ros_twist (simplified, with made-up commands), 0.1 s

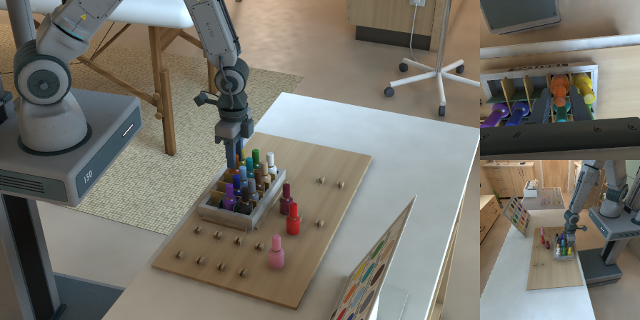R 423 179 88, 0 0 -100, 10 100 0, 27. Base. Camera 897 -1148 1043, -27 78 -56, 95 31 -3

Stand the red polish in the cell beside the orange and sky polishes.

twist: {linear: {x: 0.001, y: 0.000, z: 0.044}, angular: {x: 0.00, y: 0.00, z: 0.00}}
gripper: {position: 0.027}
cmd_vel: {linear: {x: 0.000, y: 0.000}, angular: {z: 0.00}}
